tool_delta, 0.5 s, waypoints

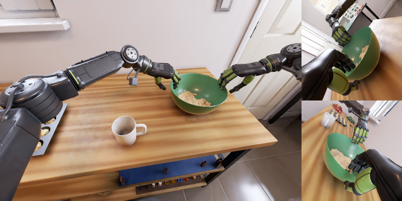R 336 331 428, -34 94 3, -94 -34 10, 33, tips 15 23 125, 21 71 125, 4 70 126, -12 71 122, -28 73 109. L 83 336 448, 35 91 22, -94 33 11, 32, tips 15 -23 124, 21 -71 126, 4 -70 125, -13 -71 121, -28 -73 109. Base. Head -9 43. Camera 435, 0 68 73, 100 0 0

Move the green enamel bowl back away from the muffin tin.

R499526403500500500499t500500500i500500500m500501500r500500500l500500500 L481476405500500500501t500500500i499500499m500500500r500500500l501500500 B500500500 E500500
